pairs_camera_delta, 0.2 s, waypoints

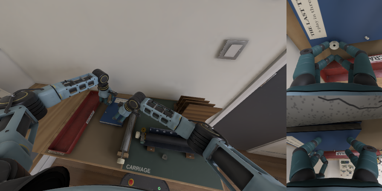R -154 119 626, -57 43 70, -26 71 -65, 59, tips 19 -38 131, 19 38 131, -19 38 131, -19 -38 131. L -252 40 706, -8 65 75, -38 68 -63, 19, tips 18 18 131, 19 -18 131, -19 -6 127, -19 7 127. Base. Camera 586, 0 -68 -74

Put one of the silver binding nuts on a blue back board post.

R: position x=+0 y=+5 z=+6 rotation rx=-0.1 ry=+0.2 rz=+0.0 grip=+3 thumb thumb_x=+1 thumb_y=+0 thumb_z=+1 index index_x=+0 index_y=+2 index_z=+1 middle middle_x=+0 middle_y=+0 middle_z=+0 ring ring_x=+0 ring_y=-1 ring_z=+0 | L: position x=+8 y=-6 z=+7 rotation rx=-0.1 ry=+24.4 rz=+26.4 grip=-15 thumb thumb_x=+0 thumb_y=-10 thumb_z=-3 index index_x=+0 index_y=+17 index_z=-7 middle middle_x=+0 middle_y=+4 middle_z=-2 ring ring_x=+0 ring_y=-3 ring_z=-2
